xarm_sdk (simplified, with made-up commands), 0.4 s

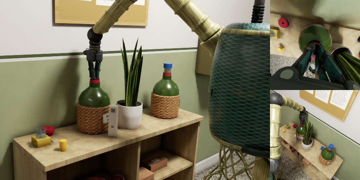R 767 -475 332, 0 0 -100, -79 -61 0, 13. Camera 489 1202 667, 2 -97 -24, -100 -3 5
arm.set_servo_cartesian([767.1, -475.1, 331.6, 179.9, 0.2, -52.1])
arm.set_gripper_position(96)

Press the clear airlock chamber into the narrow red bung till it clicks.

arm.set_servo_cartesian([766.5, -474.4, 342.6, 180.0, 0.1, -52.0])
arm.set_gripper_position(414)
